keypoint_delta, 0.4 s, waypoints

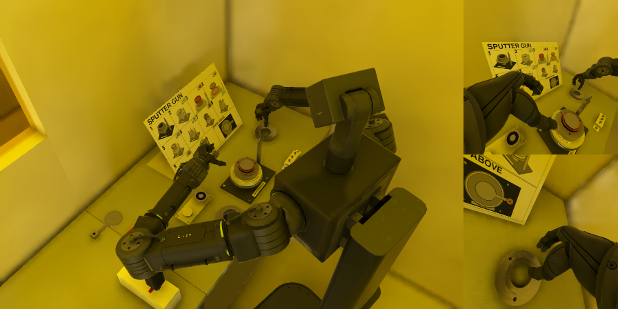R 135 1200 1259, 6 99 -13, -43 14 89, 40, tips 12 13 104, 20 66 105, 5 65 105, -9 34 55, -18 33 50. L -48 1018 898, 63 64 43, 56 0 -83, 65, tips 13 -1 105, 20 -78 106, 6 -78 105, -8 -34 56, -18 -33 50. Base. Camera 1249, 0 75 66, 100 0 0

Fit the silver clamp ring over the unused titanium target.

R500535501498500503501499495t500501500i501499501r500500500l500501500 L500500500t500500500i500500500m500500500r500500499l500500500 B500500500
